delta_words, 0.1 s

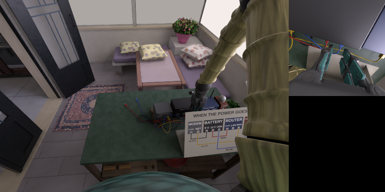R 350 731 569, 2 99 -11, 99 0 15, 30. Base. Head -12 45. Camera 851, 0 71 71, 100 0 0

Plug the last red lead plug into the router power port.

R left 29 up 28 near 3 tipnear 4 B500500500
